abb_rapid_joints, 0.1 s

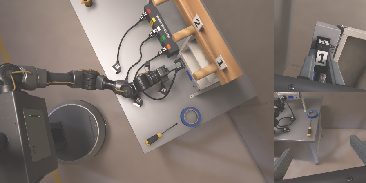R joints 85 104 -2 144 -78 38 -51, 289 -411 1212, 81 30 -51, 41 -90 12, 110. L joints 47 -3 -34 66 41 -29 -84, 833 160 967, 98 20 0, 0 1 100, 19. Torso joints 638. Base. Camera 548 -64 1963, 5 15 -99, 97 -26 1
T_ROB_R: MoveAbsJ [84.7,103.9,-2.5,143.7,-78.4,37.9,-51.0], vmax, fine, tool0;
T_ROB_R: g_MoveTo 110.0;
T_ROB_L: MoveAbsJ [47.4,-2.6,-34.3,66.0,40.5,-28.8,-83.7], vmax, fine, tool0;
T_ROB_L: g_MoveTo 19.1;
Set_torso [638.1];
Set_base [0.0,0.0,0.0];

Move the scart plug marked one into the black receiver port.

T_ROB_R: MoveAbsJ [83.6,103.6,-2.1,143.7,-78.3,37.3,-51.0], vmax, fine, tool0;
T_ROB_L: MoveAbsJ [49.0,-2.9,-33.5,62.1,38.5,-26.9,-81.7], vmax, fine, tool0;
T_ROB_L: g_MoveTo 8.3;
Set_base [0.1,0.0,0.0];
